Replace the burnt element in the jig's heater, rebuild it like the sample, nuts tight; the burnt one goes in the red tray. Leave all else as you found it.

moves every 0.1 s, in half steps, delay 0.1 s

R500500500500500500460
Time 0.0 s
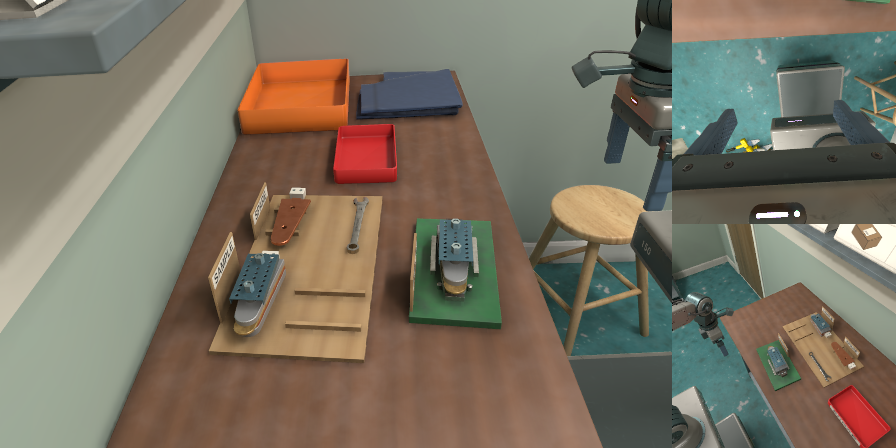C535 R590597406500600500500500600110e668523443

R495498502500506504460
R486498508499516513460
R476496515497530523460
R466492522494544536460
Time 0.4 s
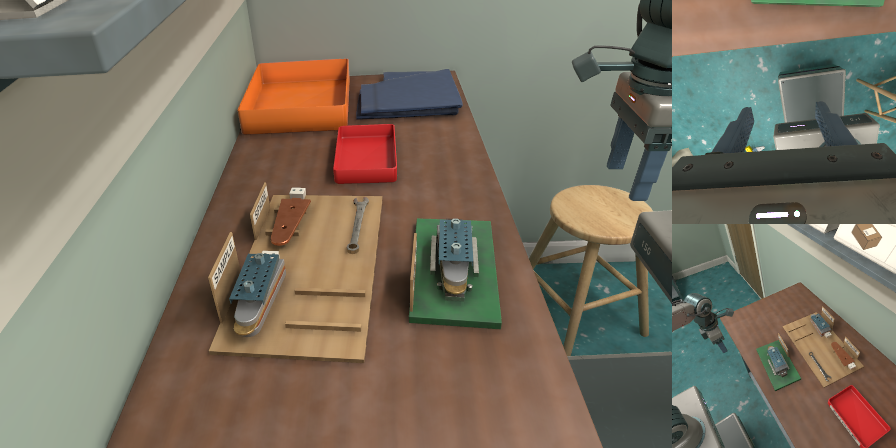C535 R588597407494600500508500600055e669523443

R460490527490550542485
R458490528487552543500
R457490526482550543500
R457488526478548543500
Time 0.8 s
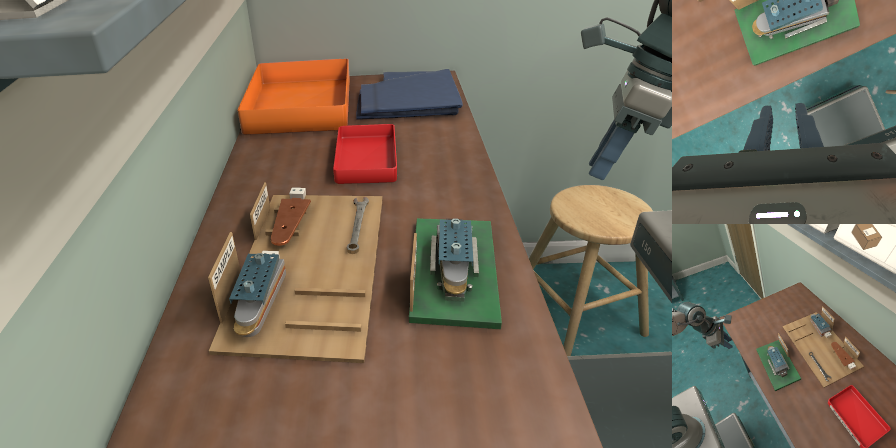C535 R579595413465594500541515590026e679524443

R460486527473546543500
R461486524471544542500
R466488522474536536500
R474492516479526527500
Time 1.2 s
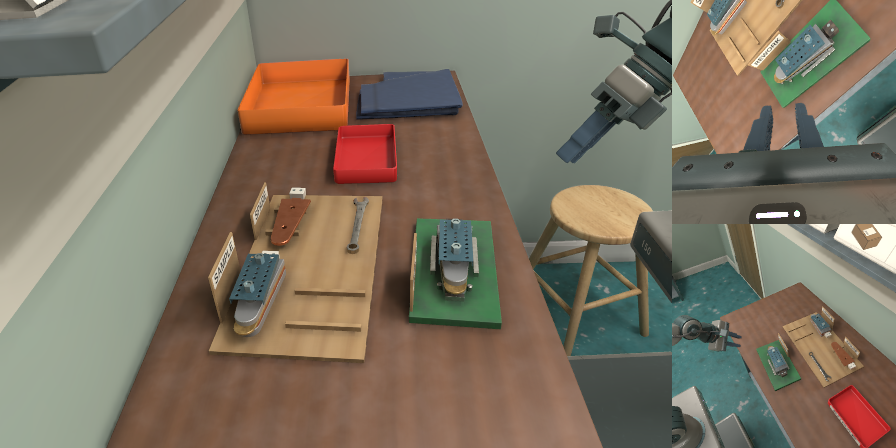C535 R569592419436577500559549564026e690526439

R485494511487514515500
hold
hold
R500500500501500502500
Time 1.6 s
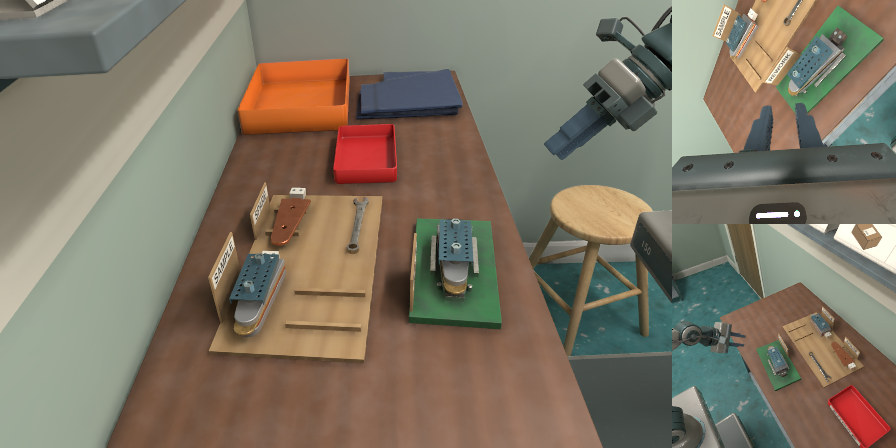C535 R568592420431572500559557557026e691527438

hold
hold
R500500500
B505500498
B517500495
